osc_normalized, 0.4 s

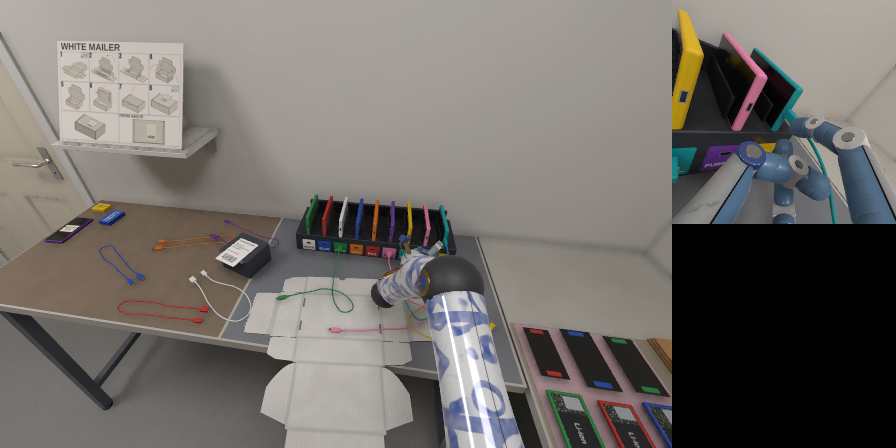R 768 -14 110, 83 -56 0, -56 -83 0, 23, tips 0 29 102, 13 8 146, -13 7 146. Base. Camera 26 166 720, 79 13 -60, 17 -99 0

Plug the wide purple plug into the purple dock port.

[-0.033, 0.031, 0.002, 0.000, 0.000, 0.000, 0.67, 0.000, 0.000, 0.000, 0.000, 0.000, 0.000, 0.000, 0.000, 0.000, 0.000, 0.000, 0.000]
